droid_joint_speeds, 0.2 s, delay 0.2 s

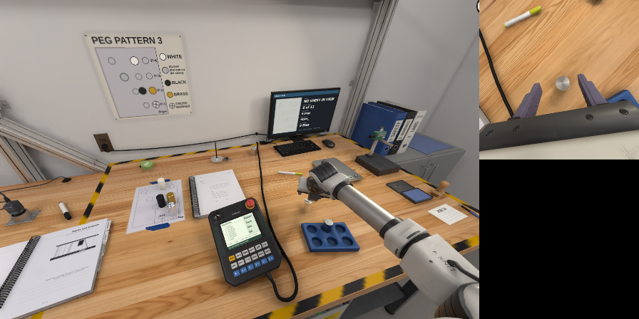R joints 97 94 -92 97 -109 60 43, 698 -466 981, 47 -32 -82, -59 -81 -2, 65. Torso joints 677. Base. Head -18 32. Camera 255 -28 1491, 81 -26 -53, -31 -95 0

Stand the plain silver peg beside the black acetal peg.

[-0.03, -0.14, -0.13, -0.06, -0.16, -0.12, 0.02, 0.59, 0.000, 0.000, 0.000, 0.00, 0.00, 0.00]
